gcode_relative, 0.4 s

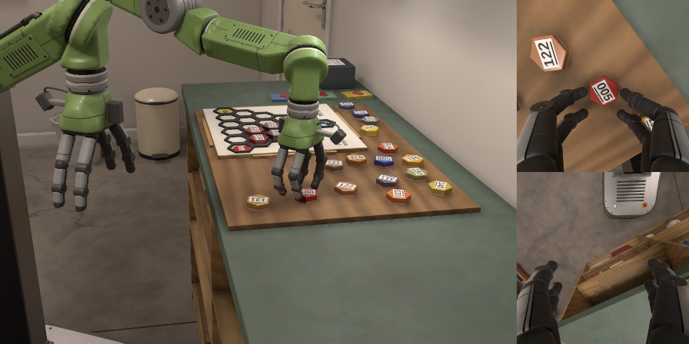R 392 -239 147, 0 0 -100, 0 100 0, 126, tips 18 -74 147, 18 74 147, -18 74 147, -18 -74 147. L 640 87 35, 0 0 -100, -29 -96 0, 46, tips 18 32 146, 18 -31 146, -18 -30 146, -18 30 146. Base. Camera 902 -1003 554, -28 87 -40, 95 31 2

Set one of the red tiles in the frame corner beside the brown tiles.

T2 G91 G1 X0.0 Y0.4 Z-1.5 A0.0 B0.0 C0.0 S37.8
T2 M100 (thumb) 0.0 -2.0 0.2
T2 M100 (index) 0.0 2.6 -0.2
T2 M100 (middle) 0.0 2.8 -0.2
T2 M100 (ring) 0.0 -2.8 -0.2
